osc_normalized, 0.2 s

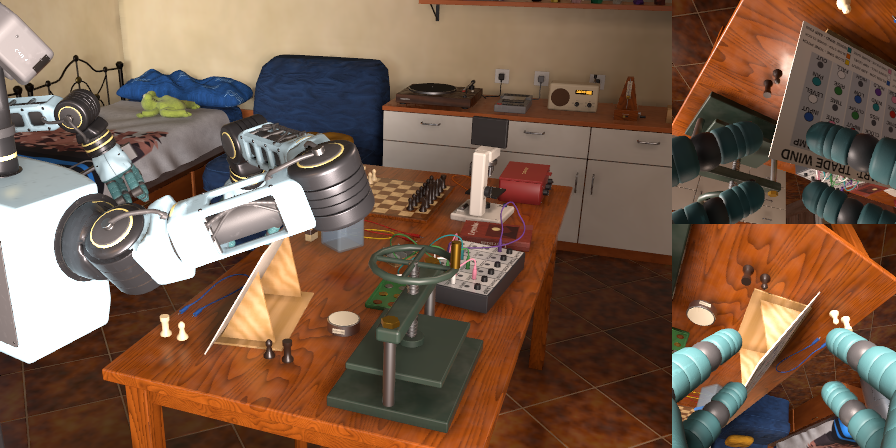R 438 -131 1146, 32 30 -90, -68 73 0, 47, tips 19 -32 131, 19 32 131, -19 32 131, -19 -32 131. L 438 140 1146, 32 -30 -90, 68 73 0, 20, tips 19 18 109, 19 -18 109, -19 -18 109, -19 18 109. Base. Camera -553 -946 1650, 79 50 -36, 53 -85 0

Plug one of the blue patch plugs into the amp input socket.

[0.000, 0.000, 0.000, 0.000, 0.000, 0.000, 0.14, 0.000, 0.000, 0.000, 0.000, 0.000, 0.000, 0.000, 0.000, 0.000, 0.000, 0.000, 0.000, 0.000, 0.000, 0.000, 0.000, 0.000, 0.000, 0.63, 0.000, 0.000, 0.000, 0.000, 0.000, 0.000, 0.000, 0.000, 0.000, 0.000, 0.000, 0.000, 0.027, 0.338, -0.083]
